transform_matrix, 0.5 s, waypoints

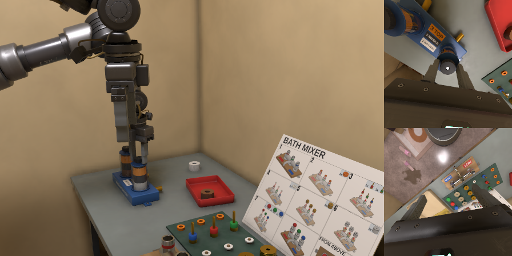R 525 -50 427, 0 0 -100, 0 100 0, 110. L 473 536 148, -1 0 -100, 80 -61 -1, 42. Base. Camera 630 -770 623, 2 96 -27, 100 -3 -2
right matrix: -1.000 0.000 0.000 0.525 0.000 1.000 0.000 -0.050 0.000 0.000 -1.000 0.427; gripper: 0.110
left matrix: 0.606 0.795 -0.005 0.473 0.795 -0.606 0.002 0.536 -0.002 -0.005 -1.000 0.148; gripper: 0.042
base: 0.000 0.000 0.000

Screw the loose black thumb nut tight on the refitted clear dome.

left matrix: 0.664 0.748 -0.005 0.472 0.748 -0.664 -0.001 0.536 -0.004 -0.003 -1.000 0.148; gripper: 0.028
